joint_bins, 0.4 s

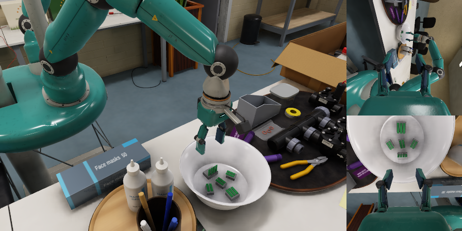R joints 58 24 83 -13 56 37, 299 -643 847, 0 -1 -100, -100 -1 0, 57. L joints -31 28 99 53 47 -8, 417 -173 1077, -7 -87 -49, -4 -49 87, 57. Torso joints 468. Camera -48 -964 1295, 46 65 -61, 82 -57 0

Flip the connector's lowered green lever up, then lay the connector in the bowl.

126 113 135 128 136 129 153 128 128 128 128 128 128 153 128
